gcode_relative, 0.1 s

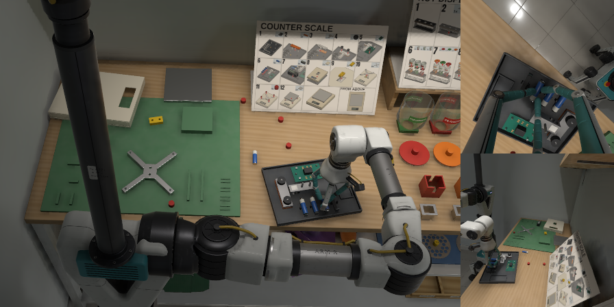R 392 -515 816, 0 0 -100, -25 97 0, 14, tips 0 -9 199, 13 8 199, -13 9 200. Base. Camera -441 -217 2161, 59 -1 -81, 5 -100 5

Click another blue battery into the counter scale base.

G91 G1 X-0.7 Y-0.9 Z-1.8 A0.0 B0.0 C0.0 S12.6
M100 (index) -0.2 -1.1 1.0
M100 (middle) 0.0 -1.2 0.1
